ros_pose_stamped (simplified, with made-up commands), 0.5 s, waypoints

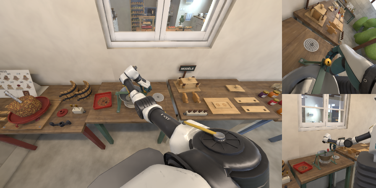R 550 -353 190, 0 0 -100, -53 -85 0, 26, tips 16 25 125, 25 65 125, 6 67 126, -10 43 55, -22 42 50. Base. Head -29 47. Camera 61 -41 760, 60 -33 -73, -48 -87 0
pose: {position: {x: 0.5503, y: -0.3529, z: 0.1896}, orientation: {x: 0.962, y: -0.274, z: 0.000, w: 0.002}}
gripper: {position: 0.0257}
thumb: {thumb_x: 0.0158, thumb_y: 0.0252, thumb_z: 0.1247}
index: {index_x: 0.0246, index_y: 0.0648, index_z: 0.1253}
middle: {middle_x: 0.0059, middle_y: 0.0669, middle_z: 0.1255}
ring: {ring_x: -0.0105, ring_y: 0.0427, ring_z: 0.0554}
little: {little_x: -0.0218, little_y: 0.0420, little_z: 0.0505}
base: {forward: 0.0000, left: 0.0000, turn_left: 0.000}
head: {pan: -0.506, tilt: 0.813}

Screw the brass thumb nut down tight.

pose: {position: {x: 0.5484, y: -0.3512, z: 0.1884}, orientation: {x: 0.984, y: 0.179, z: 0.000, w: -0.001}}
gripper: {position: 0.0367}
thumb: {thumb_x: 0.0156, thumb_y: 0.0203, thumb_z: 0.1246}
index: {index_x: 0.0234, index_y: 0.0722, index_z: 0.1254}
middle: {middle_x: 0.0060, middle_y: 0.0726, middle_z: 0.1256}
ring: {ring_x: -0.0103, ring_y: 0.0406, ring_z: 0.0650}
little: {little_x: -0.0207, little_y: 0.0388, little_z: 0.0580}
base: {forward: -0.0002, left: -0.0001, turn_left: 0.000}
